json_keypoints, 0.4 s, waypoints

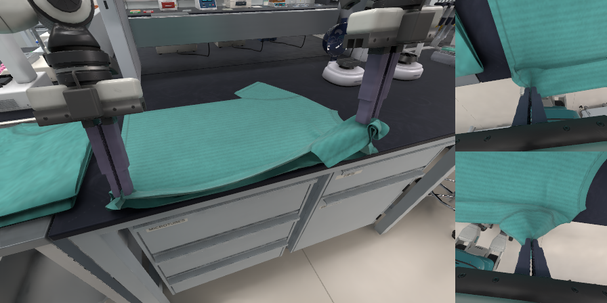R 466 -283 997, -23 -6 -97, 24 -97 0, 4. L 372 161 930, -37 -9 -93, 23 -97 0, 4. Base. Head -3 41. Camera 153 -4 1192, 75 -4 -66, -5 -100 0
{"right": {"points": [492.8, -276.7, 1113.3, 462.8, -271.6, 996.6, 468.7, -295.4, 996.6]}, "left": {"points": [415.5, 172.2, 1040.7, 374.4, 149.8, 929.6, 368.9, 172.7, 929.5]}, "base": [0.0, 0.0, 0.000], "head": [-0.049, 0.719]}

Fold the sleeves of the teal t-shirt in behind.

{"right": {"points": [511.6, -271.9, 1101.9, 474.1, -268.3, 987.4, 479.9, -291.8, 987.3]}, "left": {"points": [426.5, 174.9, 1034.3, 381.4, 151.8, 924.9, 375.8, 174.8, 924.9]}, "head": [-0.048, 0.718]}
